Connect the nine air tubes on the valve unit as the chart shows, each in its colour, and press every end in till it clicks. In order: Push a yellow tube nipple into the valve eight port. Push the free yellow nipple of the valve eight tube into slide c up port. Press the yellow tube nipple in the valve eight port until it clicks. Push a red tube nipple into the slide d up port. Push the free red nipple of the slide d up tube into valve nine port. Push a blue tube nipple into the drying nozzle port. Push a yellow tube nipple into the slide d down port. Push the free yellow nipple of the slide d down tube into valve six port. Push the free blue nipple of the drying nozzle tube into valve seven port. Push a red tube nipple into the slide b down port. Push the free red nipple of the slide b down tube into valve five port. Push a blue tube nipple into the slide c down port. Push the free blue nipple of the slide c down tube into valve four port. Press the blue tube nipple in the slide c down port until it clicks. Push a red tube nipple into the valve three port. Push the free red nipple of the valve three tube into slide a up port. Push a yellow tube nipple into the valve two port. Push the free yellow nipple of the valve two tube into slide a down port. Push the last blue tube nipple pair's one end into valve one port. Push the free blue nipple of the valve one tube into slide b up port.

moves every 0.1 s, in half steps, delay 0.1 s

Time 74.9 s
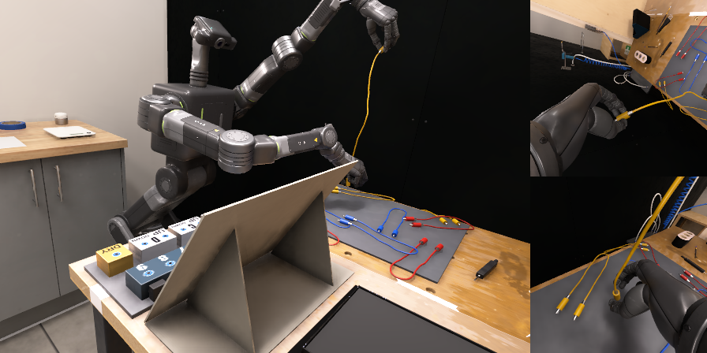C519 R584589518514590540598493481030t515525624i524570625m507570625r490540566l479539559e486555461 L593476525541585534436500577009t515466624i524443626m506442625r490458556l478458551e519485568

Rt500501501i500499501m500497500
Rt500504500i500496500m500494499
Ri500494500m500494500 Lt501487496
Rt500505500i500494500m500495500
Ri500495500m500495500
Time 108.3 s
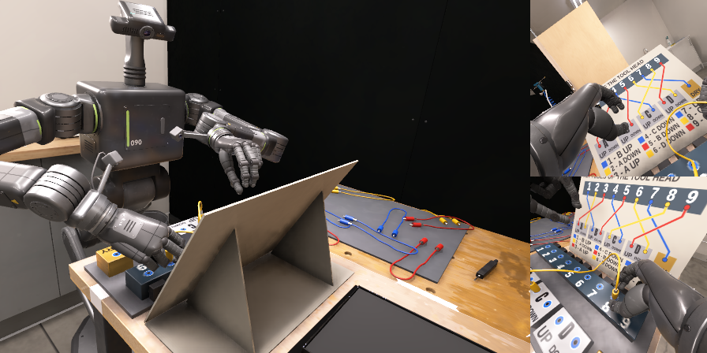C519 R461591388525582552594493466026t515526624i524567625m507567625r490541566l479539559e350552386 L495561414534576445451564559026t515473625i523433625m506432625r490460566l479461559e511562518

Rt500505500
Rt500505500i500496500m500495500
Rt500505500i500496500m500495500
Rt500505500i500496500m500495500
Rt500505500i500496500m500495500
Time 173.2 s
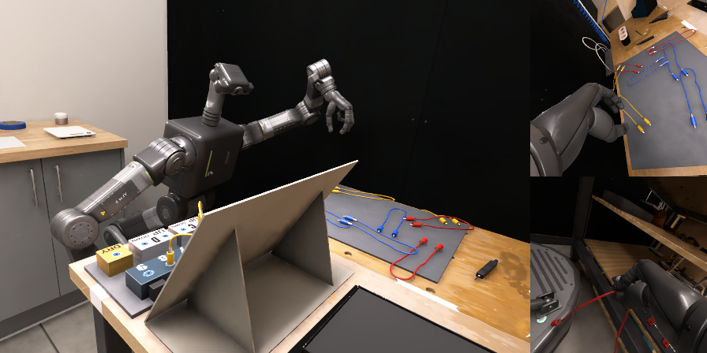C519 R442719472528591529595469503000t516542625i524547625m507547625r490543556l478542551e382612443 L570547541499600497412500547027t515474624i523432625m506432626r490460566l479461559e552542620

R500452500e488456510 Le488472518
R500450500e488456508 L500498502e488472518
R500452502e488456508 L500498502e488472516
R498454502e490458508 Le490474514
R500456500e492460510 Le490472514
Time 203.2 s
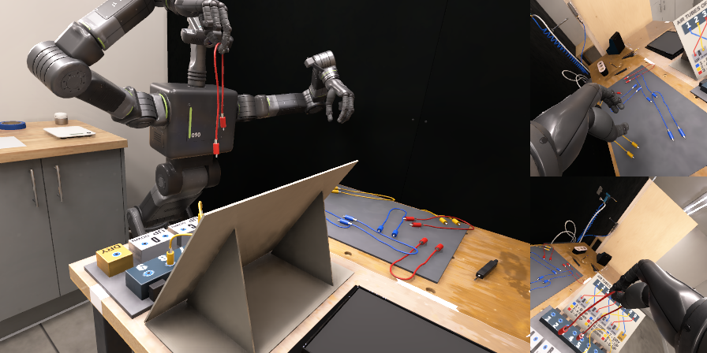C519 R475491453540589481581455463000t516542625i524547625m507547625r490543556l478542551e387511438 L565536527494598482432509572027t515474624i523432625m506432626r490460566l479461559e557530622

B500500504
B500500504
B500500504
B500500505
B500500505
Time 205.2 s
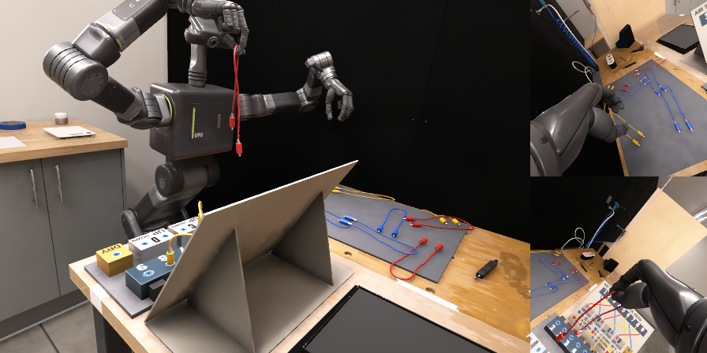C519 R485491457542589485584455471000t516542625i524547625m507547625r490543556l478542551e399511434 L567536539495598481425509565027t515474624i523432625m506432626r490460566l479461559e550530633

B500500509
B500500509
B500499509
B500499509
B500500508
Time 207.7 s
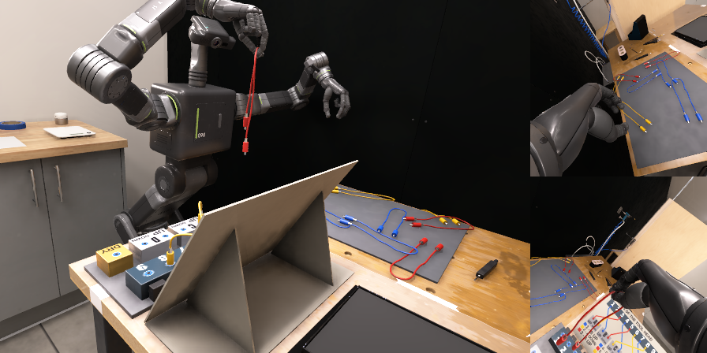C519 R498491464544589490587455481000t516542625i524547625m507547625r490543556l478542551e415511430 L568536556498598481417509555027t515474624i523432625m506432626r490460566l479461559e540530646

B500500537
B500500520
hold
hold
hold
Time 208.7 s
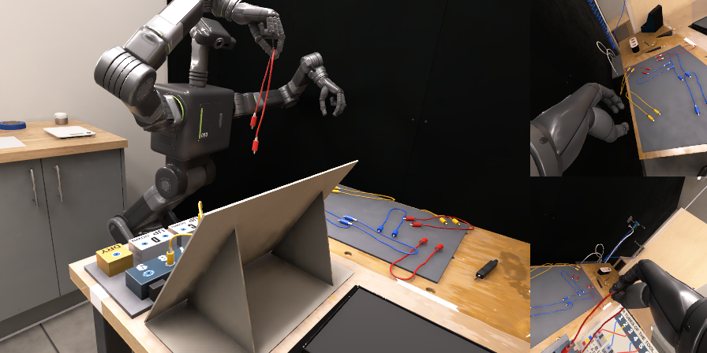C519 R507491471545589495589455490000t516542625i524547625m507547625r490543556l478542551e428511428 L568536569500598481412509547027t515474624i523432625m506432626r490460566l479461559e530530656

hold
hold
hold
hold
hold
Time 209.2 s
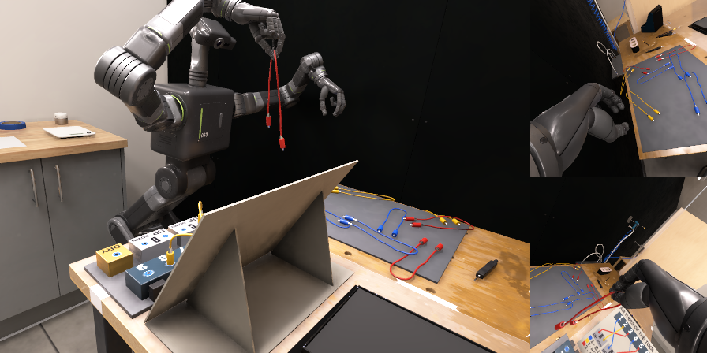C519 R507491471545589495589455490000t516542625i524547625m507547625r490543556l478542551e428511428 L568536569500598481412509547027t515474624i523432625m506432626r490460566l479461559e530530656

hold
hold
hold
hold
hold
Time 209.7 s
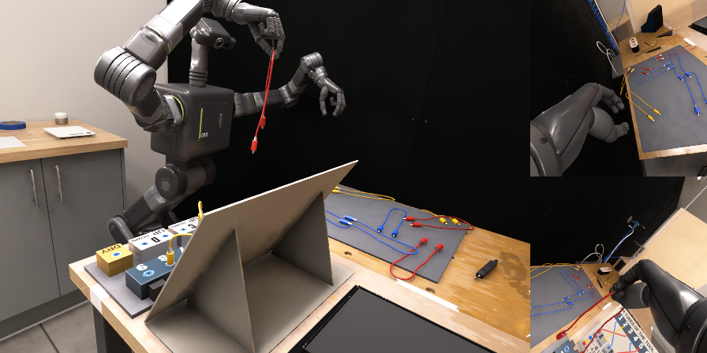C519 R507491471545589495589455490000t516542625i524547625m507547625r490543556l478542551e428511428 L568536569500598481412509547027t515474624i523432625m506432626r490460566l479461559e530530656

hold
hold
hold
hold
hold
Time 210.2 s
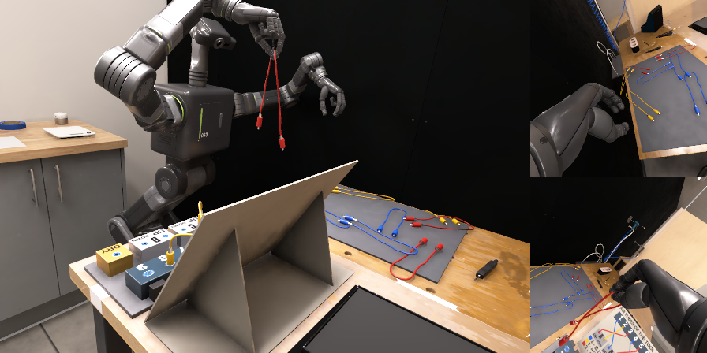C519 R507491471545589495589455490000t516542625i524547625m507547625r490543556l478542551e428511428 L568536569500598481412509547027t515474624i523432625m506432626r490460566l479461559e530530656

hold
hold
hold
hold
hold
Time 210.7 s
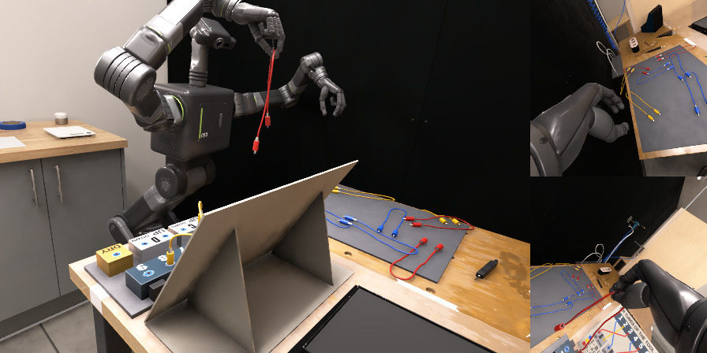C519 R507491471545589495589455490000t516542625i524547625m507547625r490543556l478542551e428511428 L568536569500598481412509547027t515474624i523432625m506432626r490460566l479461559e530530656

hold
hold
hold
hold
hold
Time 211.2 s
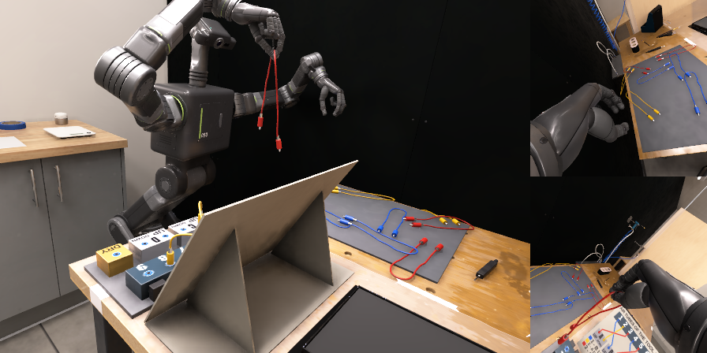C519 R507491471545589495589455490000t516542625i524547625m507547625r490543556l478542551e428511428 L568536569500598481412509547027t515474624i523432625m506432626r490460566l479461559e530530656

hold
hold
hold
hold
hold
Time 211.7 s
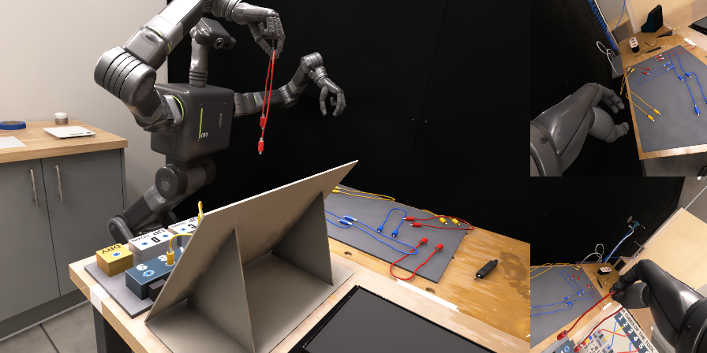C519 R507491471545589495589455490000t516542625i524547625m507547625r490543556l478542551e428511428 L568536569500598481412509547027t515474624i523432625m506432626r490460566l479461559e530530656

hold
hold
hold
hold
hold
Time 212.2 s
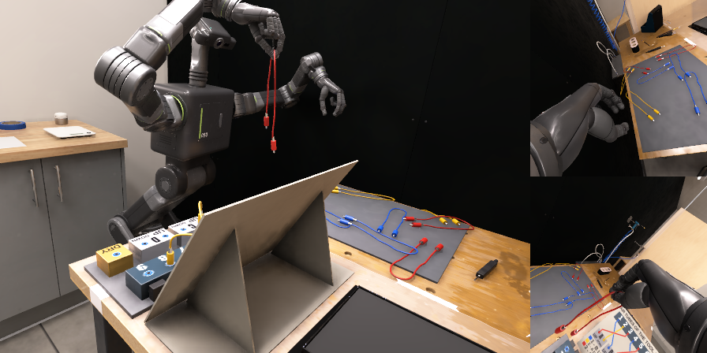C519 R507491471545589495589455490000t516542625i524547625m507547625r490543556l478542551e428511428 L568536569500598481412509547027t515474624i523432625m506432626r490460566l479461559e530530656

hold
hold
R512500504
R530504510500502500500
R548508517500504500500
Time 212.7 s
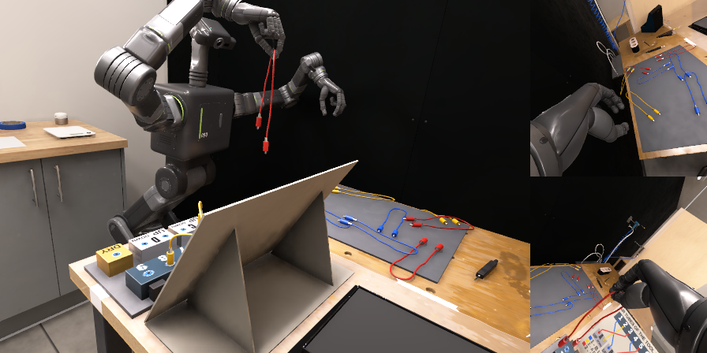C519 R507491471545589495589455490000t516542625i524547625m507547625r490543556l478542551e429511428 L568535569500598481412509547027t515474624i523432625m506432626r490460566l479461559e530530656

R560510521500506500500
R570510523500506500500
R574512525500506500500
R574512525500506500500
R572512525500506500500
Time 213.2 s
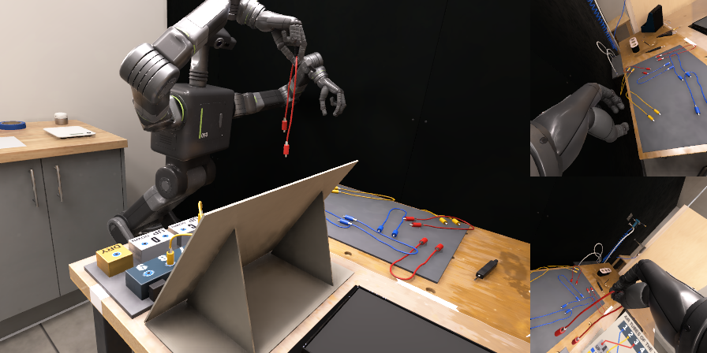C519 R523494476544590493589456486000t516542625i524547625m507547625r490543556l478542551e441508433 L568536569500598481412509547027t515474624i523432625m506432626r490460566l479461559e530530656

R572512523500506500500
R570512523500506498500e548490529
R570514525500504498500e548492531
R568516525500504498500e548496531
R570520525500504500500e550500533
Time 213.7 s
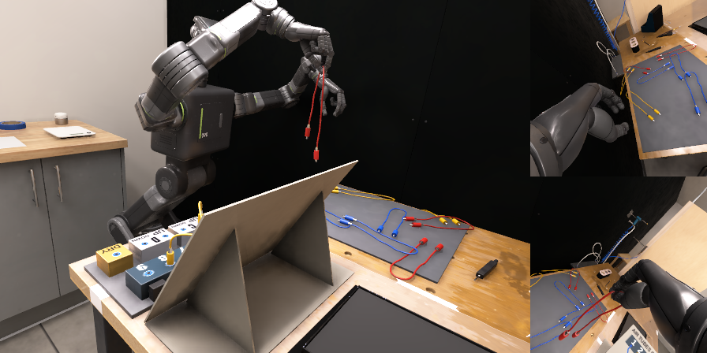C519 R542497482543590491588456482000t516542625i524547625m507547625r490543556l478542551e455506440 L568536569500598481412509547027t515474624i523432625m506432626r490460566l479461559e530530656

R570522523500504500500
R568528523
R566530523
R562532521
R558532519
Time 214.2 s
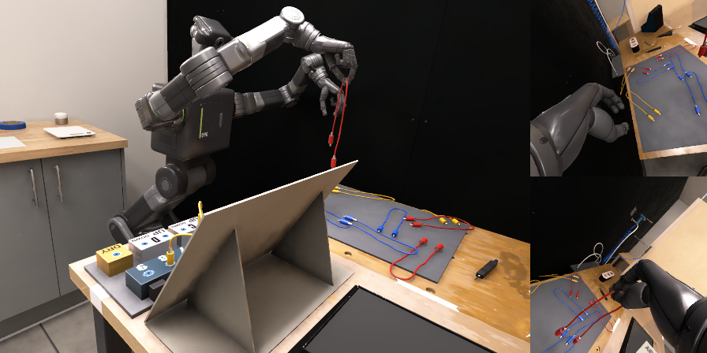C519 R561504489542590490588457480000t516542625i524547625m507547625r490543556l478542551e468507449 L568536569500598481412509547027t515474624i523432625m506432626r490460566l479461559e530530656

R552534519
R546534517502500500500
R540530516
R536528514
R532526512
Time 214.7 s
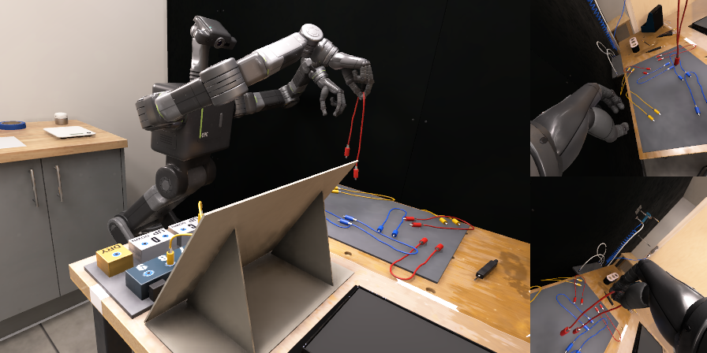C519 R575513494541591490588458480000t516542625i524547625m507547625r490543556l478542551e477511456 L568536569500598481412509547027t515474624i523432625m506432626r490460566l479461559e530530656

R530524510500498500500e518510520
R528520510e518506522
R524518510e516506520
R522516510
R518516508
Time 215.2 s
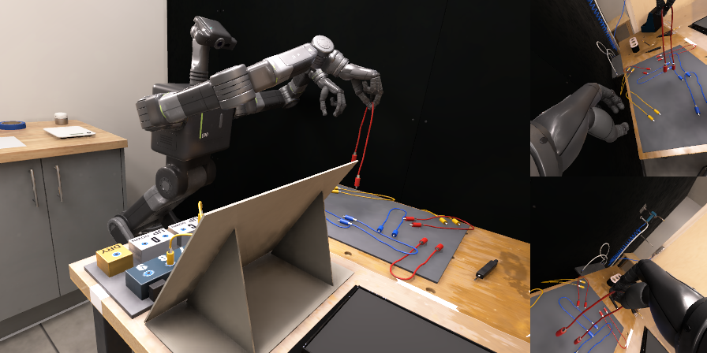C519 R584520497541591491589458480000t516542625i524547625m507547625r490543556l478542551e482514461 L568536569500598481412509547027t515474624i523432625m506432626r490460566l479461559e530530656

R516512506
R516512504
R514510504500498500500
R512512504
R506520504
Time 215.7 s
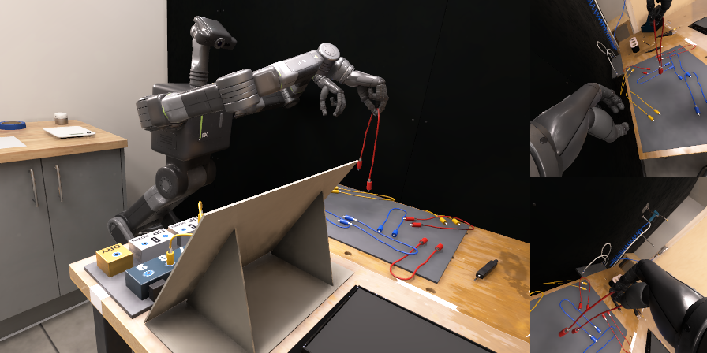C519 R589524498541591491589458481000t516542625i524547625m507547625r490543556l478542551e485516465 L568536569500598481412509547027t515474624i523432625m506432626r490460566l479461559e530530656

R500532500
R496544498
R494552498
R492556502e502526488
R490554506e502524490
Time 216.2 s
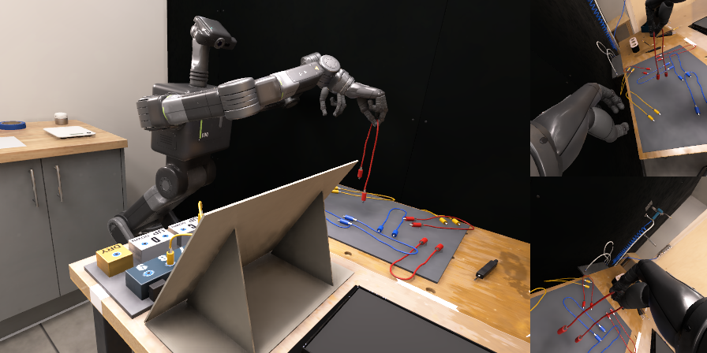C519 R590533499541591491589458481000t516542625i524547625m507547625r490543556l478542551e485521463 L568536569500598481412509547027t515474624i523432625m506432626r490460566l479461559e530530656

R484552510500502502500e500520492
R480550514502502504500e500518494
R476548516502502504500
R472550518502504504500
R472546520500504504500
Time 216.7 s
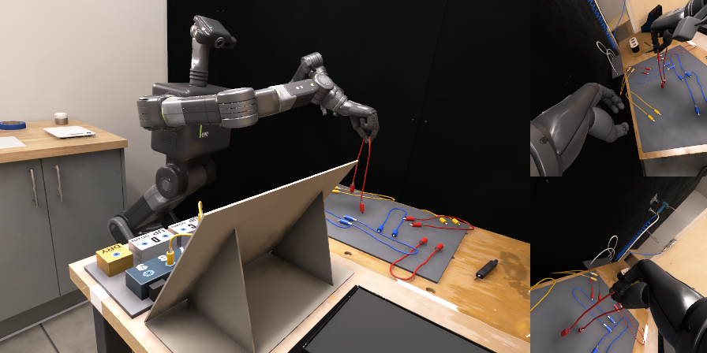C519 R587547502539592491589460480000t516542625i524547625m507547625r490543556l478542551e485527460 L568536569500598480412509547027t515474624i523432625m506432626r490460566l479461559e530530656

R472544522500504506500
R470542522502504506500
R468542522502504506500
R468540522502504506500
R468542524502502506500e506512506
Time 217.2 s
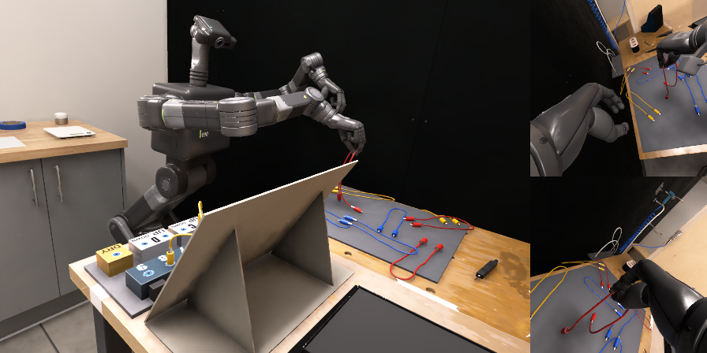C519 R580559507535593491590464476000t516542625i524547625m507547625r490543556l478542551e486532460 L568536569500598481412509547027t515474624i523432625m506432626r490460566l479461559e530530656

R468540524502504506500
R468540524500504506500
R466538526500504506500
R466540526502504508500
R466540526504506508500
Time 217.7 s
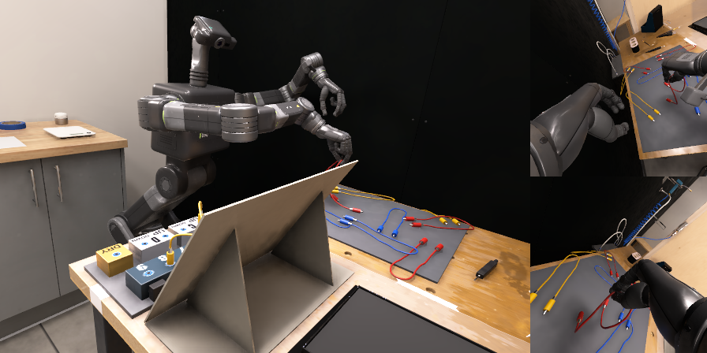C519 R572570514530595491591469473000t516542625i524547625m507547625r490543556l478542551e487536461 L568536569500598481412509547027t515474624i523432625m506432626r490460566l479461559e530530656

R468538524502506508500
R466538526502506508500e510512516
R466538526502506508500e508512514
R466536526502506508500e510516518
R464534526504508508500e510518520
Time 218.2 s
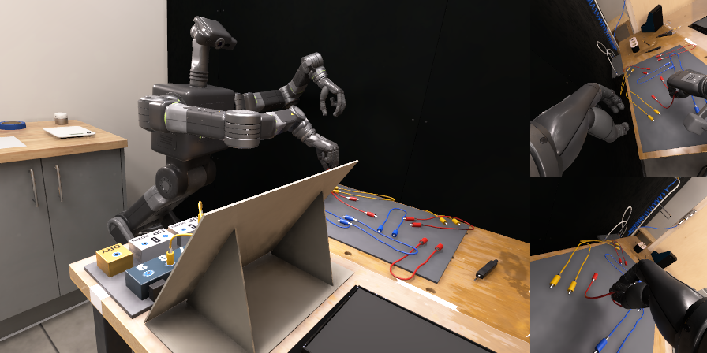C519 R564581521523597492591476467000t516542624i524547625m507546625r490543556l478542551e489540464 L568536569500598481412509547027t515474624i523432625m506432626r490460566l479461559e530530656

R464538528504508508500
R466536526502508508500
R468536524502506508500
R470536522502506506500
R474534518502504506500
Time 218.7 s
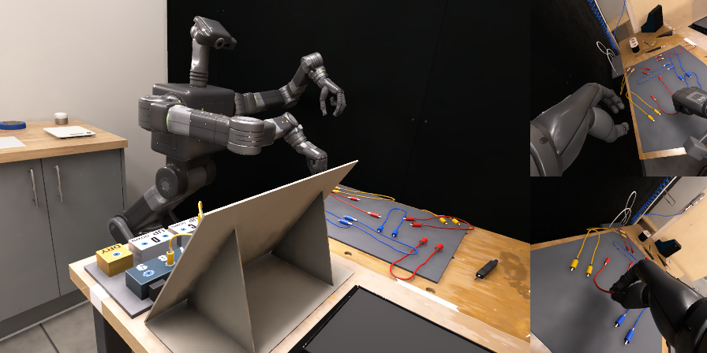C519 R555591528516599493590483461000t516542624i524547625m507547625r490543556l478542551e491546469 L568536569500598481412509547027t515474624i523432625m506432626r490460566l479461559e530530656

R478532516502504504500
R484528510
R488526506
R492522504e502506508
R494520504
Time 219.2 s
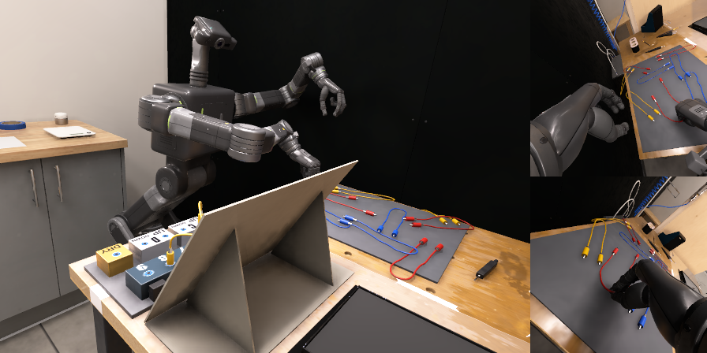C519 R551599532513599494590486458000t516542624i524547625m507547625r490543556l478542551e492551471 L568536569500598481412509547027t515474624i523432625m506432626r490460566l479461559e530530656

R494516502
R494512502
R496506500
hold
hold
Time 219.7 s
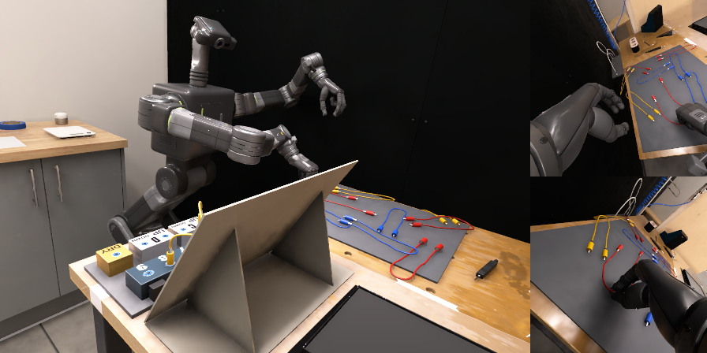C519 R550604533513599494590486458000t516542625i524547625m507547625r490543556l478542551e492553472 L568536569500598481412509547027t515474624i523432625m506432626r490460566l479461559e530530656

hold
hold
R496498500
hold
R496496500
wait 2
R498498498
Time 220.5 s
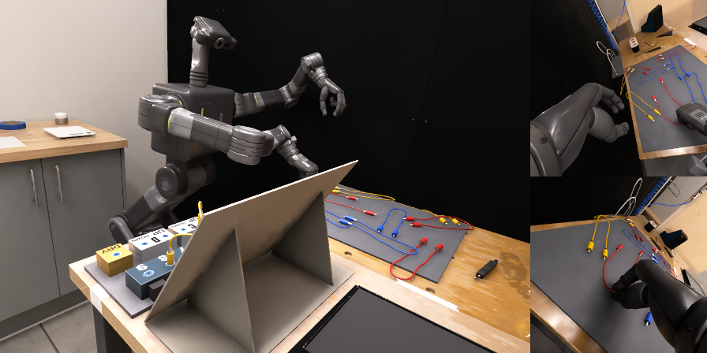C519 R550604533513599494590486458000t516542624i524547625m507547625r490543556l478542551e492553472 L568536569500598481412509547027t515474624i523432625m506432626r490460566l479461559e530530656

hold
Rt500510497i498496499m499497498r500500501
Rt500499499i501507502m500507500r500499502l501498502
R496496500t499487500i500516502m501518501r500499505l501497505
R496494500t499483500i500516500m500520500r500498505l501498507
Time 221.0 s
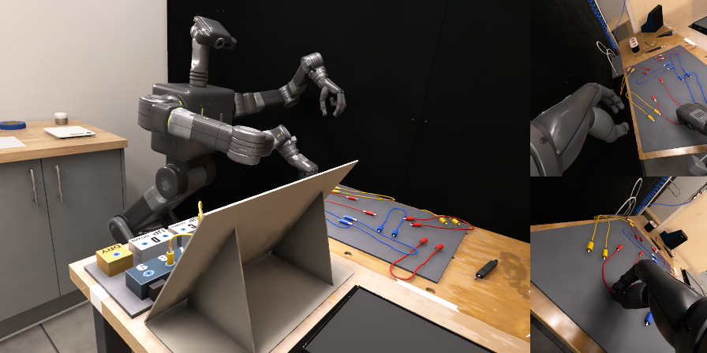C519 R550604532513599494590486458000t516541624i524550626m507550625r490543557l479540552e492553472 L568536569500598481412509547027t515474624i523432625m506432626r490460566l479461559e530530656

R498494500t499484500i499516499m499516500l500499506
R498494498t500492500r500500502l500500503
R498486498t500501500i500502500m499499500r500500502l500500502
R498476498t500498500i500503500m500502500r500500502
R498456500t500497500i500503500r500500502
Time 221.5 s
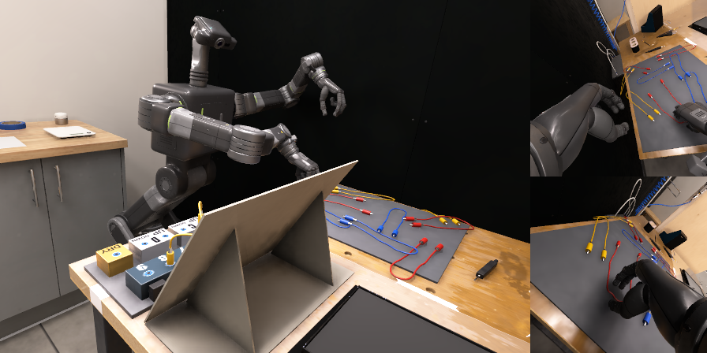C519 R550602532513599494590486458027t515526624i524567625m506568625r490541563l479539559e492552472 L568536569500598481412509547027t515474624i523432625m506432626r490460566l479461559e530530656

R498436500i500504500r500500502
R490420484502500500500e498456486
R474414458504498502500m500501500r500499501e481454454
R459420432506496502500r500499501e463462426
R449432417508496502500e447474409
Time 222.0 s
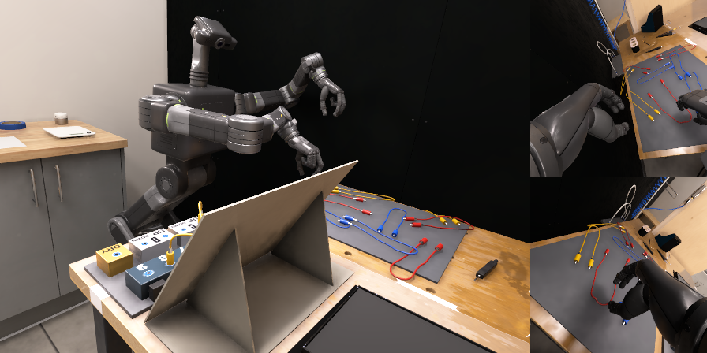C519 R547584528512599496590487459034t515522624i524571625m506571625r490541566l479539560e490544467 L568536569500598480412509547027t515474624i523432625m506432626r490460566l479461559e530530656

R445448409510496502500e435482407
R445454405510496502500e425488407
R443458405508496502500e415492411
R443460405508496502500e405496413
R441462403510496502500e395496421
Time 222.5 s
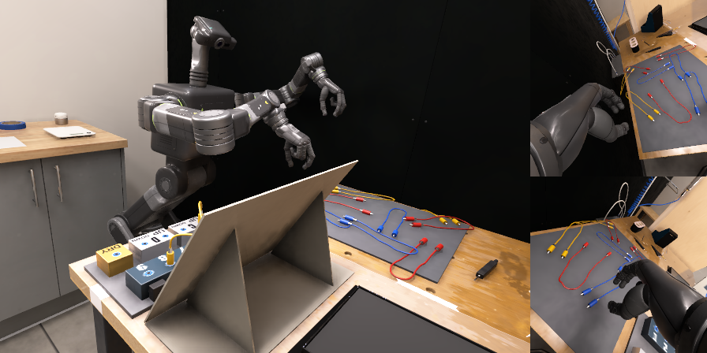C519 R533572504512599504592491461034t515522624i524571625m506572625r490540566l479539560e473540444 L568536569500598480412509547027t515474624i523432625m506432626r490460566l479461559e530530656

R441466401510496502500e385496427
R443464401510496500500
R443464401510496502500
R441466403510496502500 L498504484502500500500
R441466403508496502500 L501514456508500500500
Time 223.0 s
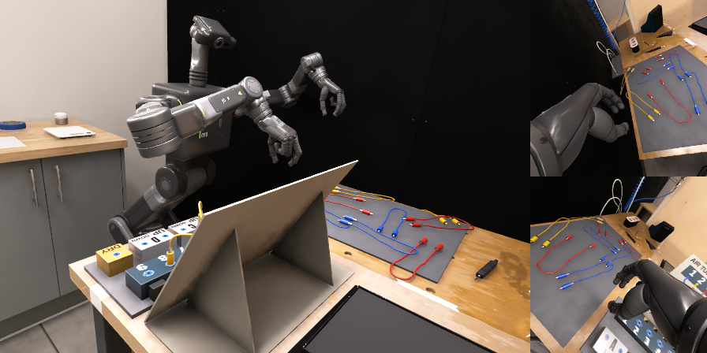C519 R519563480510599513593495464035t515522624i524571625m506572625r490540566l479539560e443539426 L568536569500598481412509547027t515474624i523432625m506432626r490460566l479461559e530530656

R443466401508494502500 L505526428512500500500
R445468401510494502500 L507534410516500502500
R447470407510496502500 L507534410516500502500
R451472417508498500500 L505530420514500500500
R459476434506498500500 L505524438510498500500
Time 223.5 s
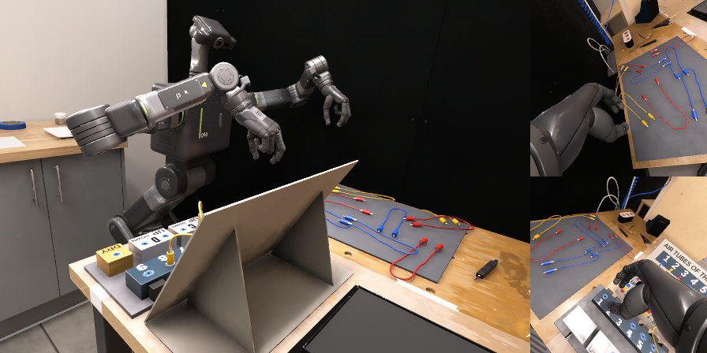C519 R505555456509597521595499467035t515522624i524571625m506572625r490540566l479539560e414540422 L570543550498600492412502548027t515474624i523432625m506432626r490460566l479461559e541527641

R467480450504498500500 L503520452508498500500
R480486470504498502500 L502512468
R492492486
hold
R500498504498500500500
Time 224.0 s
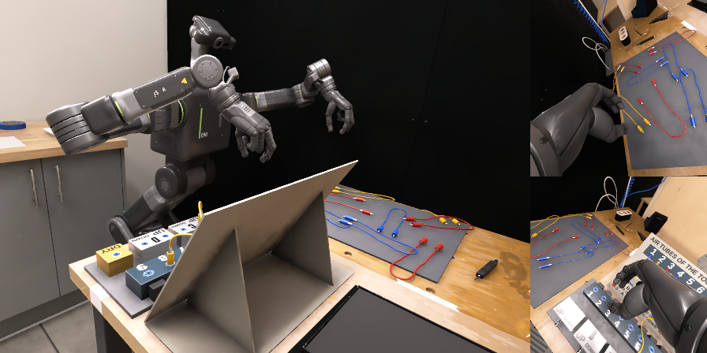C519 R499552446508596525595500469035t515522624i524571625m506572625r490540566l479539560e403540423 L570547541498600497412500547027t515474624i523432625m506432626r490460566l479461559e546526629

hold
R498498502 L498498502
hold
hold
R500498504
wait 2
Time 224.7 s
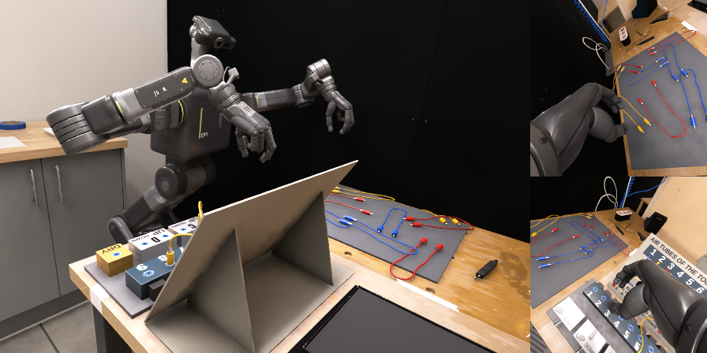C519 R499552446508597525595500469035t515522624i524571625m506572625r490540566l479539560e403540423 L570547541499600497412500547027t515474624i523432625m506432626r490460566l479461559e546526629

hold
L508506496500512500500
L518516490500524500500e502506504
L526524484500534500500
L528524482500538498500
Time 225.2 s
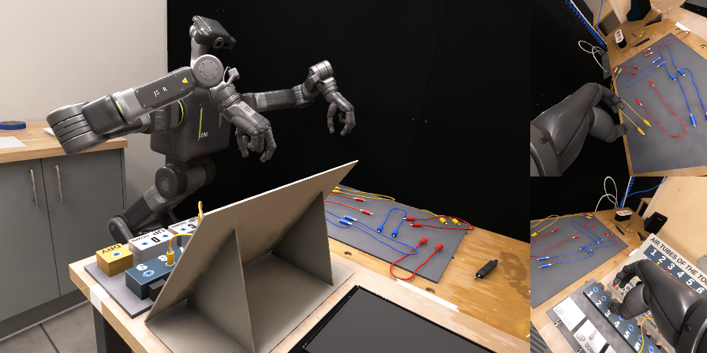C519 R499552447508597524595500469035t515522624i524571625m506572625r490540566l479539560e404540423 L572549540498600497416500554027t515474624i523432625m506432626r490460566l479461559e546527629

L530526482500540498500
L530526482500540498500
L530526482500538498500
L528526480500538498500
L528528480500540500500
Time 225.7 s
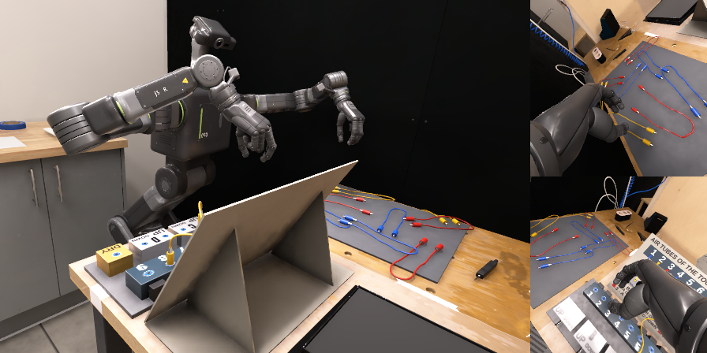C519 R499552447508597524595500469035t515522624i524571625m506572625r490540566l479539560e404540423 L580556535498600499439500579027t515474624i523432625m506432626r490460566l479461559e547532627

L530528482498540500500
L530528482498540498500
L530528482500540498500
L528532482500540498500
L528536482500540498500
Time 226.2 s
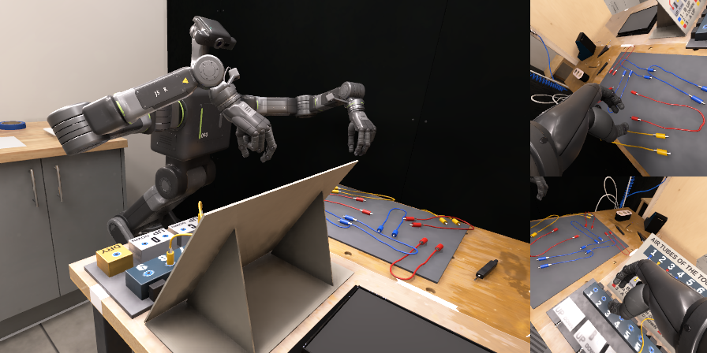C519 R499552447508597524595500469035t515522624i524571625m506572625r490540566l479539560e404540423 L588563529498600499470500595027t515474624i523432625m506432626r490460566l479461559e550538619

L528540482500538498500
L528544480500538498500
L530552482500540498500
L530560482500540498500
L526560484500534498500
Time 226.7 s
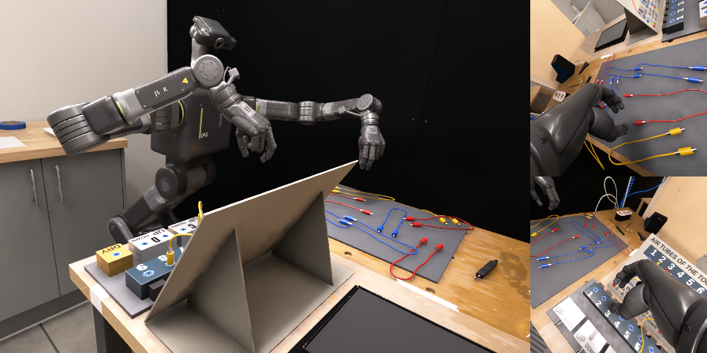C519 R499552447508597524595500469035t515522624i524571625m506572625r490540566l479539560e404540423 L595575524499600500505500600027t515474624i523432625m506432626r490460566l479461559e551543605

L520556486500530498500
L516544490500524498500
L512534494500518498500
L508518498500510498500
hold
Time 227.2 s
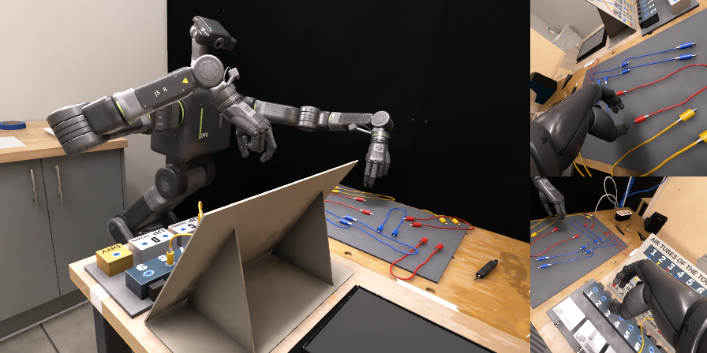C519 R499552446508597524595500469035t515522624i524571625m506572625r490540566l479539560e404540423 L601588520499600500529500596027t515474624i523432625m506432626r490460566l479461559e550546588

hold
hold
hold
L498498502
L496502502t500497500i500502500m500503500
L488520508500504500500i500501500m500502499
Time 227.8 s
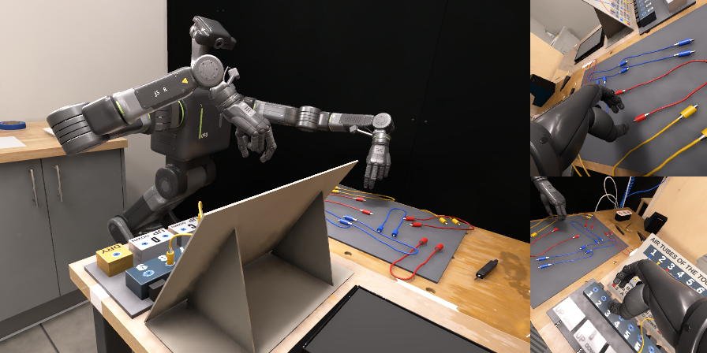C519 R499552446508597525595500469035t515522624i524571625m506572625r490540566l479539560e404540423 L601589520500600500531500595027t515474624i523432625m506432626r490460566l479461559e550546586

L478542512500508500500t500492498i500503499m500504498r500499498l500500499e502524528
L478554514500508500500t500499500i500501500m500501500r500499500l500500501e502530528
L482552510500506500500t500496499i500502500m500502500r500500499l500500499e500528518
L490546506t500493498i500504499m500504499r500500497l501500497
L494534504t500501500i500499500m500499500r500500501l501500500
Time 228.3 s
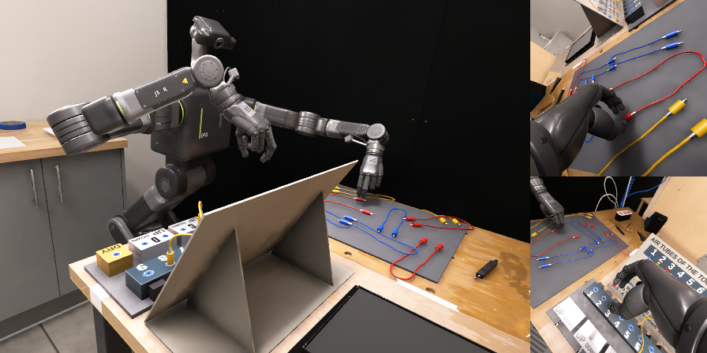C519 R499552447508597524595500469035t515522624i524571625m506572625r490540566l479539560e404540423 L597600522500600501535499593018t515468623i523435625m506436625r490459565l478461559e550552591

L498518502t500505502i500499501m500498501l500500502
Lr500500502l500500502
Lt500503501r500500501
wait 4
L498498504
hold
